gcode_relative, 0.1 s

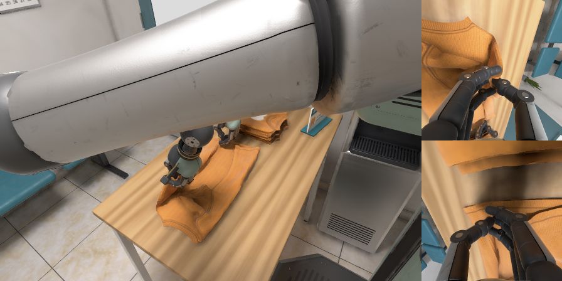R 545 -131 33, 26 2 -97, -96 -6 -26, 0, tips 0 -4 142, 23 -2 144, 0 8 148, -23 -2 144. L 503 168 101, 45 2 -89, 89 5 45, 0, tips 0 8 144, 23 7 143, 0 -9 149, -23 3 144. Base. Camera 84 481 618, 52 -60 -61, -79 -60 -8

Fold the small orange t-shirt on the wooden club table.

T1 G91 G1 X-1.7 Y-0.6 Z-0.3 A-0.4 B-1.1 C0.0 S0.0
T2 G91 G1 X-7.2 Y-0.3 Z-3.3 A0.0 B-2.1 C0.1 S0.0
